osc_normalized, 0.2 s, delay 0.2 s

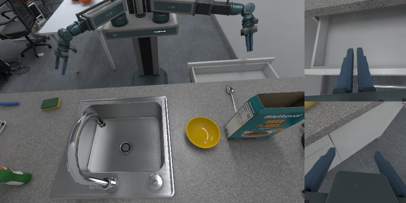R 498 -550 208, 51 -44 -74, -65 -76 0, 80. L 422 739 213, 68 15 -72, 8 -99 -13, 7. Camera 1213 125 836, -55 -6 -83, 1 100 -7

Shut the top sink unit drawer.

[-0.002, 0.002, 0.002, 0.000, 0.000, 0.000, -1.00, -0.141, 0.102, 0.008, 0.018, -0.008, 0.020, 1.00]
